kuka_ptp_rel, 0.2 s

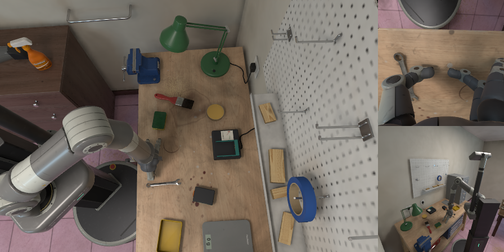R joints -65 52 4 125 -46 5 -23, 202 363 18, 0 0 -100, -69 73 0, 28, tips 0 -26 158, 30 122 159, 0 25 160, -30 124 157. Torso joints 970. Camera 537 329 1281, -25 23 -94, 74 67 -4

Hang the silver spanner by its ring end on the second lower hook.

PTP_REL {A1 3.01, A2 -2.95, A3 2.21, A4 1.50, A5 -0.89, A6 2.50, A7 -2.08}
GRIP(28.6)
